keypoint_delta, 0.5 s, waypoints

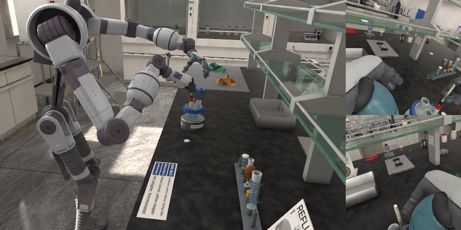R 115 475 1498, 43 74 51, 76 0 -65, 0, tips 22 44 153, 24 69 155, 9 55 78. L 144 427 1710, -32 65 -69, -90 1 43, 119, tips 21 14 152, 30 -130 154, 6 -130 154. Base. Camera 1512, 1 39 92, 100 -3 0

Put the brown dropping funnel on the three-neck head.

R496474436483500514515500488t500483500i498518499m500498508 L500500500t500500500i500500500m500500500 B500500500
